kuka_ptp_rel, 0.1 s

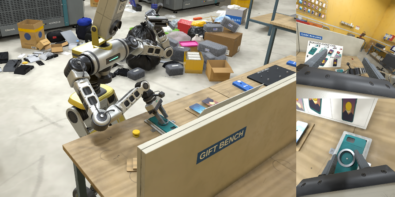R joints 54 21 -72 115 -154 91 65, 447 -2 48, 58 15 -80, 25 -97 0, 53. L joints 42 59 41 143 -76 83 34, 277 231 454, 78 -62 -7, -61 -79 8, 110. Torso joints 373. Base. Camera 1083 -1150 929, -47 73 -50, 83 55 2

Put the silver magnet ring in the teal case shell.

R: PTP_REL {A1 -0.42, A2 0.24, A3 -0.33, A4 -0.05, A5 -0.48, A6 -0.49, A7 0.11}
R: GRIP(48.5)
